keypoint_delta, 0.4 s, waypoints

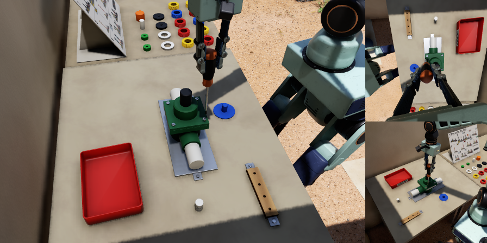R 66 437 589, 0 100 -1, -91 0 -41, 32. Base. Camera 717, 0 74 67, 100 -1 0

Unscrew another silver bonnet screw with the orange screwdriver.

R499499537493500460510500544 B500500500
